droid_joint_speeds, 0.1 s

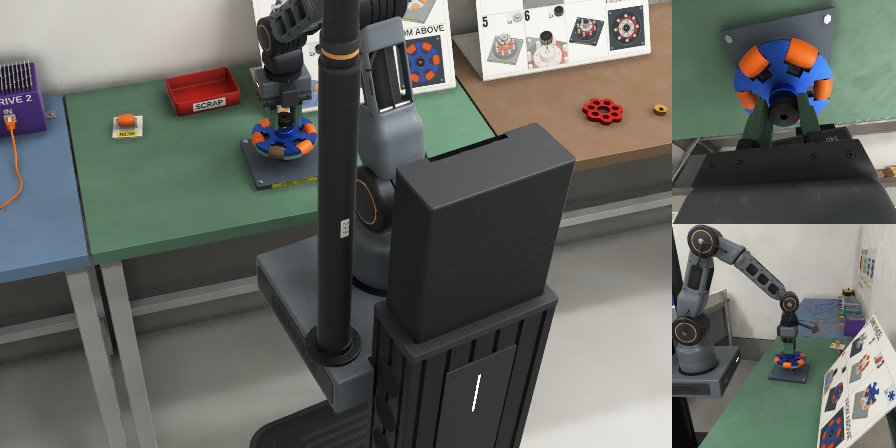R joints -3 13 121 0 46 -168, 433 21 107, 0 0 -100, -16 -99 0, 33. Torso joints 460. Base. Camera -918 626 1207, 65 -35 -68, -46 -89 2

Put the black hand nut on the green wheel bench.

[0.00, 0.00, 0.00, 0.00, 0.00, 0.00, 0.99, 0.000, 0.000, 0.000, 0.00]
